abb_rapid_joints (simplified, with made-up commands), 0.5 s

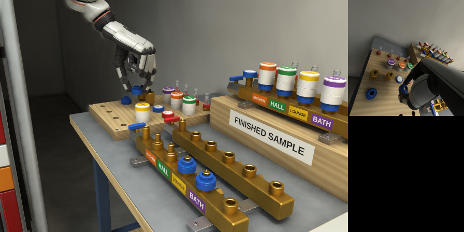R joints -16 11 99 -56 65 57, 659 70 970, -1 -1 -100, 76 -65 0, 15, tips 22 42 176, 22 92 178, 9 64 89, -14 60 80, -31 59 73. Torso joints 403. Base. Camera 153 -672 1202, 62 70 -34, 75 -66 2
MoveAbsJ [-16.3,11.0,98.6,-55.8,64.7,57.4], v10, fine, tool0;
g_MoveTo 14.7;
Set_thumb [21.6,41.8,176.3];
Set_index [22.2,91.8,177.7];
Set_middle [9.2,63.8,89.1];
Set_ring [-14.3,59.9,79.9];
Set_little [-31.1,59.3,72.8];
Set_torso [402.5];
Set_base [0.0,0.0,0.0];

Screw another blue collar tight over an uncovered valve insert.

MoveAbsJ [-1.9,-1.3,110.2,-31.7,44.3,21.5], v200, fine, tool0;
g_MoveTo 0.0;
Set_thumb [22.6,55.6,172.5];
Set_index [24.0,78.1,173.8];
Set_middle [9.2,64.3,88.7];
Set_ring [-14.1,59.8,79.6];
Set_little [-30.2,58.7,73.3];
Set_base [-0.1,0.0,0.0];
